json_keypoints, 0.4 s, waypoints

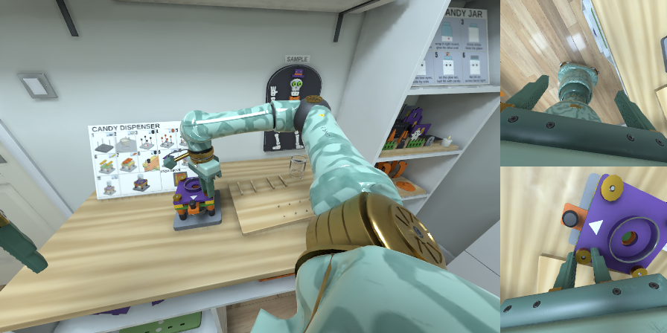R 472 -367 128, 0 0 -100, 96 -26 0, 25. L 412 18 286, 0 0 -100, 0 -100 0, 110. Base. Head -60 32. Camera 143 -77 479, 43 -73 -53, -86 -51 0
{"right": {"points": [471.9, -366.9, 248.0, 450.3, -361.3, 128.0, 493.6, -373.1, 128.1]}, "left": {"points": [411.7, 18.0, 405.8, 411.8, -47.0, 285.8, 411.7, 83.0, 285.8]}, "base": [0.0, 0.0, 0.000], "head": [-1.039, 0.555]}

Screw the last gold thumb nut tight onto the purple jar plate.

{"right": {"points": [471.6, -370.0, 245.5, 464.3, -352.7, 125.6, 478.1, -385.8, 125.4]}, "left": {"points": [412.0, 17.8, 405.0, 412.0, -47.2, 284.9, 411.9, 82.8, 285.0]}, "base": [0.1, 0.1, 0.000]}
